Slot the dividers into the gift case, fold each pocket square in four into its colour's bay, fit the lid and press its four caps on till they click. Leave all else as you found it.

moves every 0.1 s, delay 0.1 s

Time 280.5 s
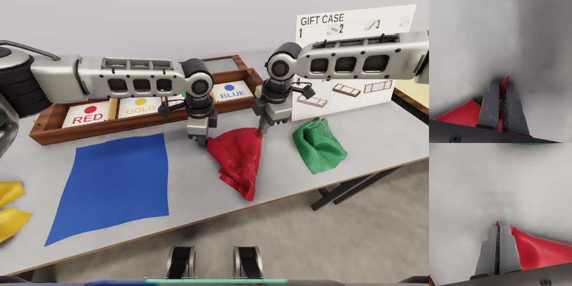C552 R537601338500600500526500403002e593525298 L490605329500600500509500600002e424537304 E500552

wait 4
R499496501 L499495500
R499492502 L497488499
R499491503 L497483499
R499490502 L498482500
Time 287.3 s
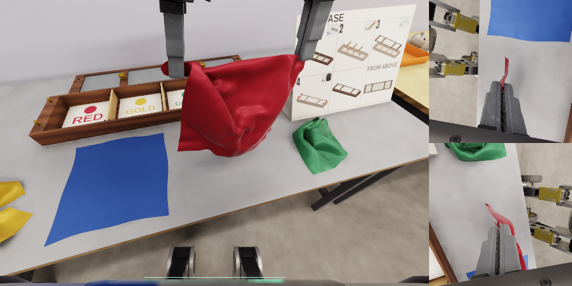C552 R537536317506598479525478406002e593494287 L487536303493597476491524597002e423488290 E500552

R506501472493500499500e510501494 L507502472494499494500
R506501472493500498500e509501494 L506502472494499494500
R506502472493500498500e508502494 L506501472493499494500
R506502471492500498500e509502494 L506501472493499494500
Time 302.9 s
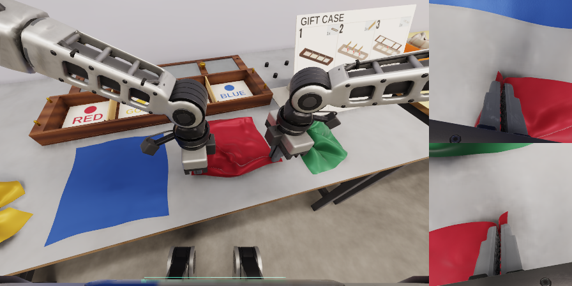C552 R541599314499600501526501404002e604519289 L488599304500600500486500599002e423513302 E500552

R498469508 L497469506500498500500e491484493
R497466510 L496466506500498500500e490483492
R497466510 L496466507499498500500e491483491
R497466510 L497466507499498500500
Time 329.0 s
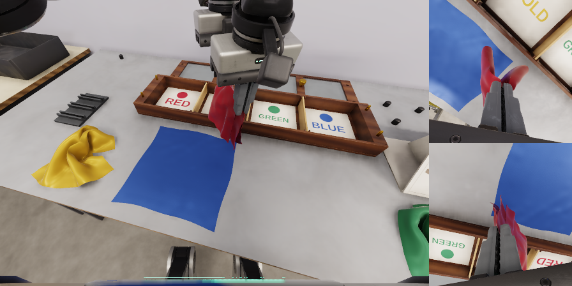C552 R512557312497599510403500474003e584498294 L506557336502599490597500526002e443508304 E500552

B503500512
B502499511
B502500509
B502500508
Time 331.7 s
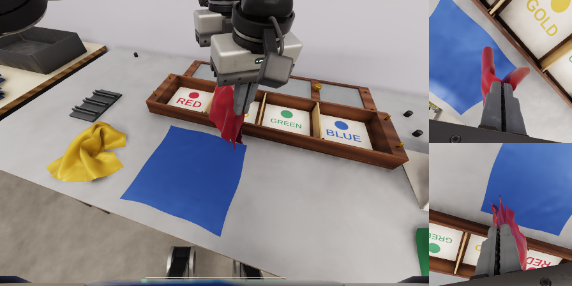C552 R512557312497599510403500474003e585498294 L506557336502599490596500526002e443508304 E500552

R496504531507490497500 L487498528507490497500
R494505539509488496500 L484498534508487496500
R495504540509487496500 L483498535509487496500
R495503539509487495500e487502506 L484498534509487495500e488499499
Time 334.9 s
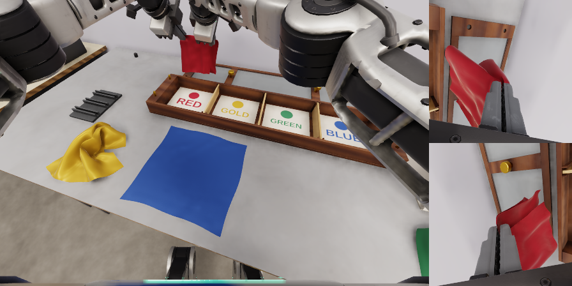C551 R497560401510574566477567429003e530522303 L473560408530574560523433571002e436524306 E500551

E500450
E500460
hold
L499500500
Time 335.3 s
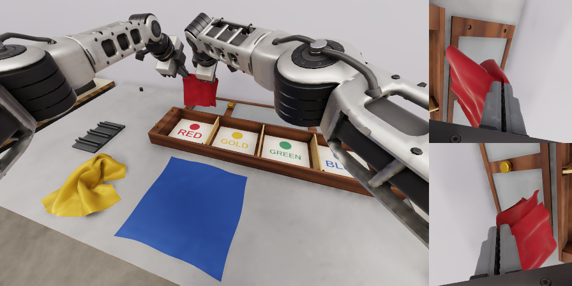C541 R497564399510574567477567429003e530526301 L473563407529574560523433571002e436528305 E500541

hold
hold
hold
hold
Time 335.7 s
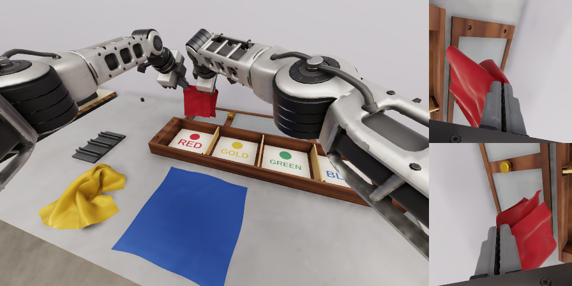C540 R497564399510574567477567429003e530526301 L472564406529574560523433571002e436528304 E500540

hold
hold
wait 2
R499501499 L500501499
R496506492499500500500 L497507492
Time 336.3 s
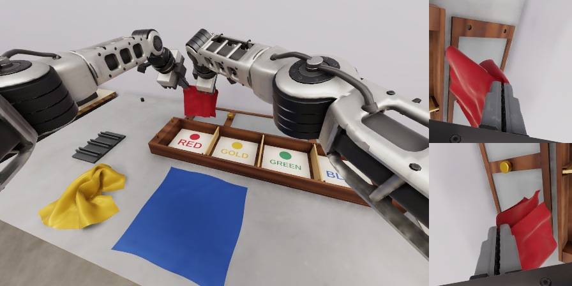C540 R497564399510574567477567429003e530526301 L472564406529574560523433571002e435528304 E500540

R494511484498500500500 L494513484499500500500e469497495
R493515481498500500500 L493516480497500500500
R494516481498500501500 L494516480497500500500
R496516488497500501500 L496516487497500500500
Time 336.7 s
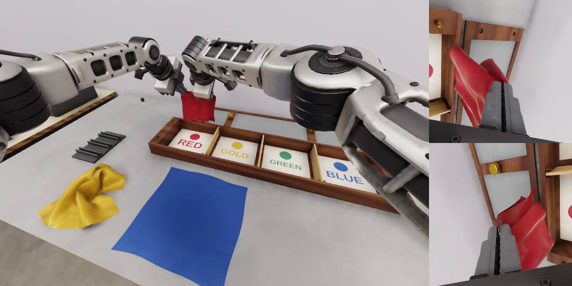C540 R494570392510576565477565428003e538524303 L470569400529576559523435573002e422527301 E500540

R498516495497500501500 L498516494
R499517497497500501500e499505500 L499517498498500501500
R499515497e498504501 L499516498497500501500
R498510494498500500500e500501500 L499510494
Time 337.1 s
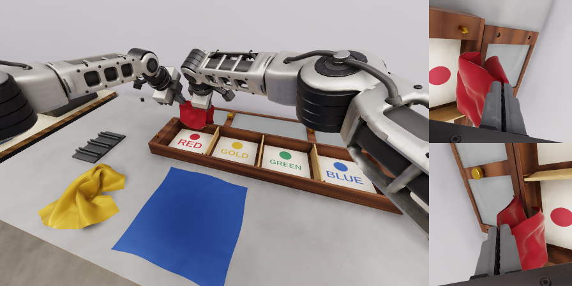C540 R494576389509578562476562425003e538526303 L469577397528578556523438575002e422530301 E500540

R497506491498500500500 L497506491498500501500
R497503490498500501500 L496504490498500501500
R497504489497500501500 L497504489497500501500
R496506488497500501500 L496505487497500501500
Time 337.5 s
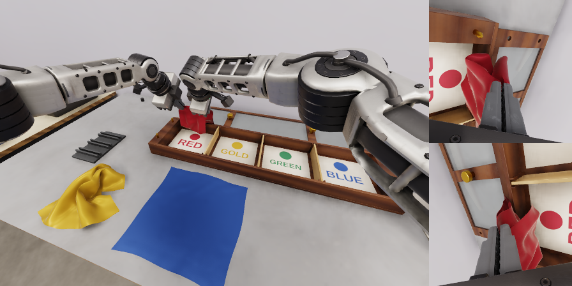C540 R492579385508580559476559423003e540525304 L468580393527580553524441577002e418530300 E500540

R495507485497500501500 L495506485497501501500
R495507484497500501500 L494507485497500501500
R495507484496500501500 L494508484496500501500
R495510484496500501500 L495510484496500501500e490498495
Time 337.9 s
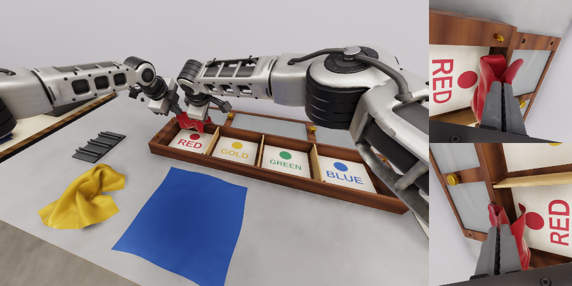C540 R490582379507583556475555421003e542524304 L466582386526583550525445579002e413529298 E500540

R494513484496500501500 L495513484496500501500e492496496
R495515484495500501500 L495514484495500501500e492498495
R495515484495500502500 L494514484495500501500e492502496
R495515486496500502500 L496515486495500502500
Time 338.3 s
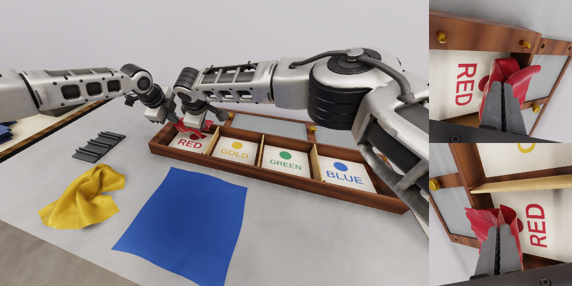C540 R488588372505586550474550417003e544525305 L463588379525586544526450583002e409529296 E500540

R495516487496500501500 L496517487496500502500
R496517488495500501500 L496518488496500501500
R496517488495500502500 L496517489495500501500
R497516490496500502500 L497516490496500501500
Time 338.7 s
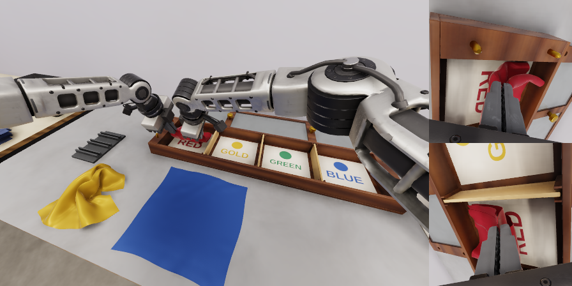C540 R486595366504590544472543414003e544529305 L462595374523589538527456586002e408531295 E500540

R498516492497499501500 L497516491497500502500
R497516492497499501500e499505500 L497516492497500501500
R498515493497500501500 L498515493496500501500
R498509495 L498509495
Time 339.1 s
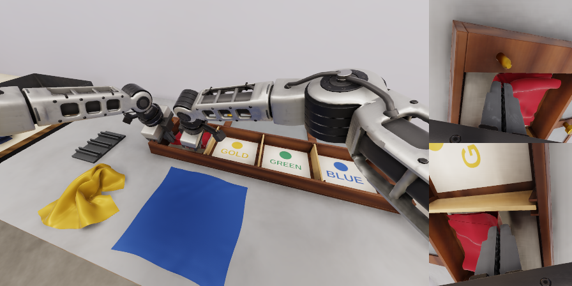C540 R485602362501592540472538412003e544532305 L460602370522592534528461588002e407534295 E500540

hold
L500500500
hold
hold
hold
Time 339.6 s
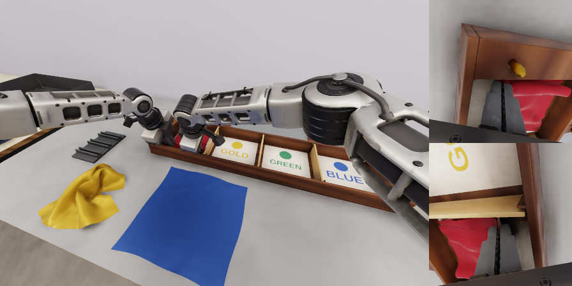C540 R485604361501592539472538412003e544532305 L460604369521592532528463588002e407534295 E500540

R500500498497500501500 L500500498498500501500
R499501496495500501500 L499501496496500501500
R499502496495500502500 L499501495495500501500
R498502495495500502500 L500502495494500502500
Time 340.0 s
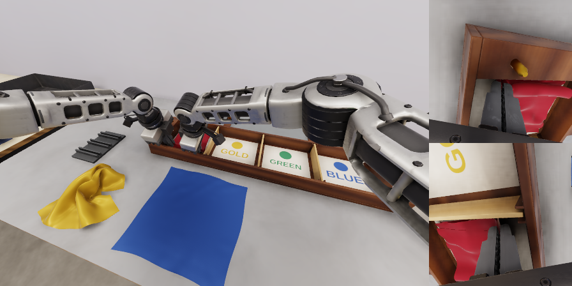C540 R484604360499594534471532410003e544533305 L460604368520594528528467590002e408534296 E500540

hold
hold
hold
R501500500499500500515 L499500500499500500515
R501500501498500500500 L499500501
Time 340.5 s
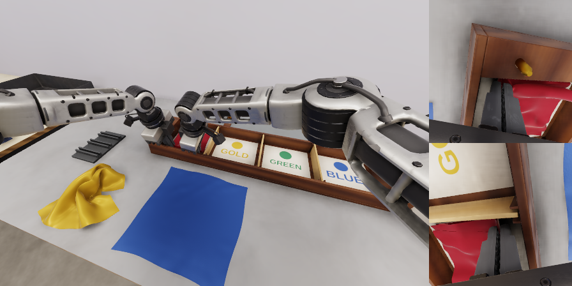C540 R484604359499595531471529409003e544534305 L460604367519595524529471591002e410534296 E500540

L500500501499500500500
R500500501499500501500 L500500501499500501500
R500499501498500501500 L501500501499500501500
R501498501 L501498501498500500500
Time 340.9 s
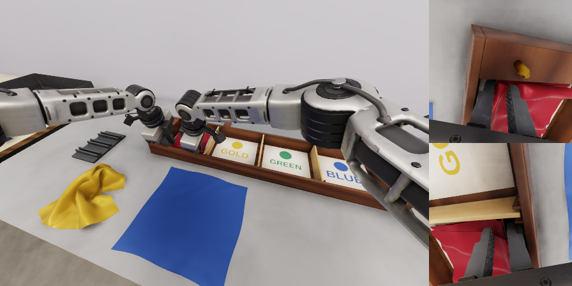C540 R484604360498596529471527408018e544534305 L460604367518596523529473592017e411534297 E500540

R499491498 L499491499499500500500
R499483497 L498483497
R499480496 L498479495e495485497
R499478495 L499478495499500500500
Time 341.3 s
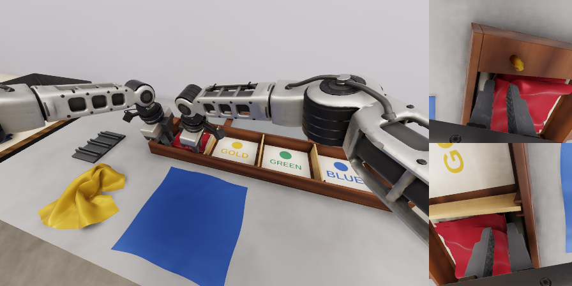C540 R484599359498596528471526408018e545531305 L459599367518596522529474592017e409530296 E500540

R497469491497500501500e503481499 L497469492497500501500
R496462488495500502500e502478499 L496463488495500502500
R497474491496500501500e502486498 L497474491
hold
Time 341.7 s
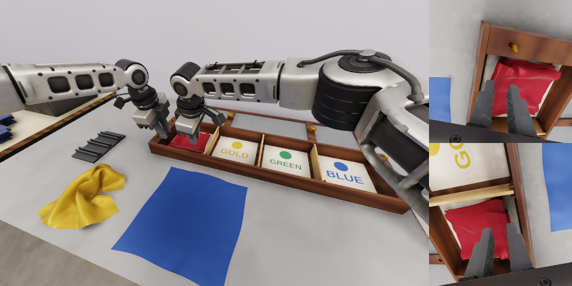C539 R483586355496597524470522407018e546524305 L458586363516597518529478593017e408523295 E500540

L500501500499500500500
hold
R502500497500500500506 L501500497500500500507
R509498482498500500500 L499498485498500502500
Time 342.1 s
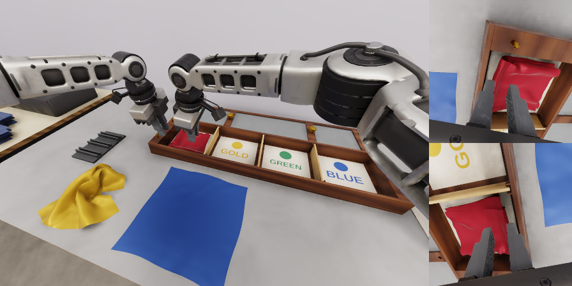C540 R483585355497597523470521407019e546524305 L458585362516597517529479593017e408523294 E500540

R518496466495501499506 L498496473497499504513
R521497458494501498500 L498497467497499504500
R521500457495501498500e527489498 L498500466497499504500
R519504459495501499500e526492497 L498504467496499504500
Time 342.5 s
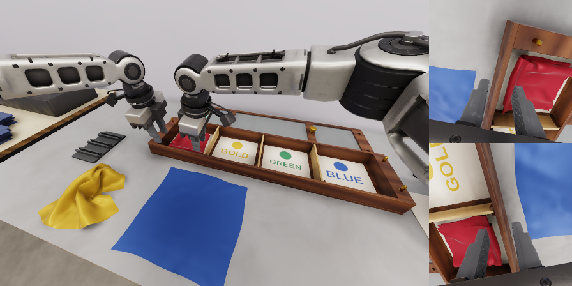C540 R490584340499599517470515406030e559519305 L457584350511599513529484594030e402520290 E500540

R519507460495500500504e525497497 L499507468496500503504
R518511461495500500500e522500497 L499511468496500502500
R516513461496500499500e519501497 L499513468497500502500
R516514461496500499500e517502497 L499514468497500503500
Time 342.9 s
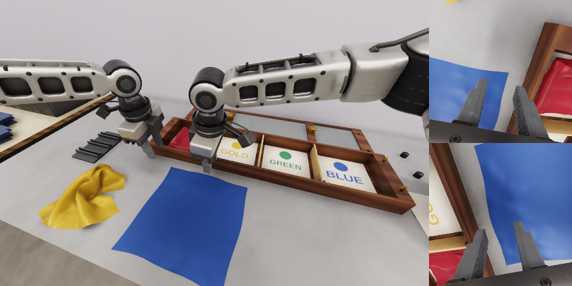C540 R498588323499599511469510405034e569519303 L457588336507599508529490595034e398520287 E500540

R516515462495500500504e517504497 L500514469497500503504
R516515462495500500500e516505497 L500515469496500502500
R516515462495500499500e514504497 L499515468496501502500
R516514462496500500500 L499514469497501502500
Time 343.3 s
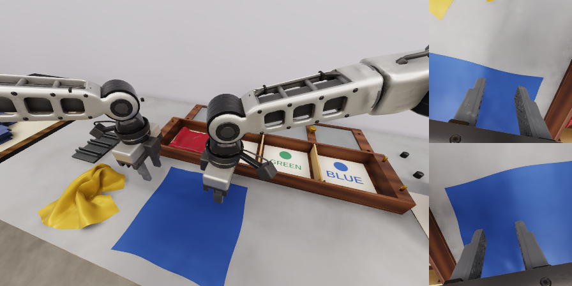C540 R506594306500600504470504405038e576520302 L457594322503600503530496595038e395522284 E500540

R514513465496500500500 L500513471497500502500
R509508478 L500509482
R503503493499500500503 L500503494499500501503
hold
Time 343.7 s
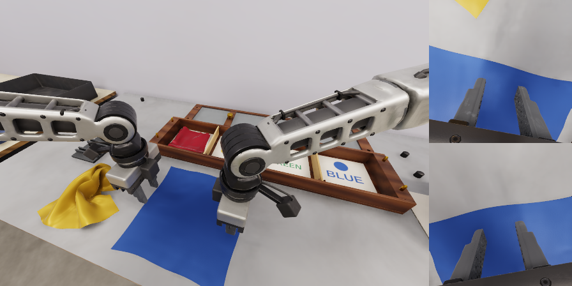C540 R511598294500600500469500405038e579522301 L457598312500600501530499595038e394523284 E500540

hold
R500500500
hold
hold
R500508500 L499509500
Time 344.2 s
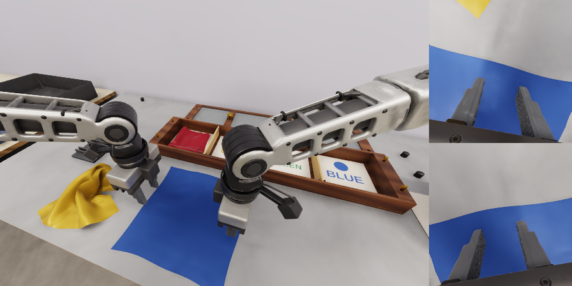C540 R511598294500600500469500405041e579522301 L457598312500600500530500595041e394523284 E500540

R500517500 L499517501
R499520500 L500520501e502507504
R500518501 L500518500e503505504
R500514500500499500500 L500513500
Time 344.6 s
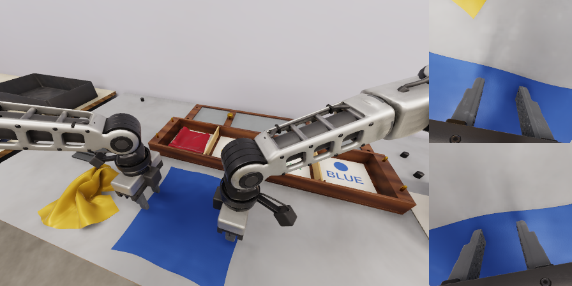C540 R511607294500600500469500405041e578527302 L457607312500600500530500595041e395526285 E500540

R500508500 L500508500
R500505500 L500505500
R500505500 L500505500
hold
